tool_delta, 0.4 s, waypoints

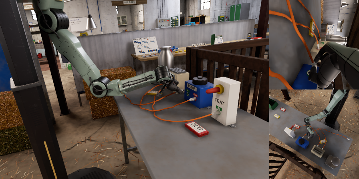R 239 404 1003, 73 65 21, -28 0 96, 5, tips 22 38 129, 24 70 132, 8 54 75, -14 52 67. Base. Camera 482, -3 34 94, 100 9 0

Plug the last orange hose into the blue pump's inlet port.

R510501538500503499495t500513494i502489493m500501499r500500499 B500500500
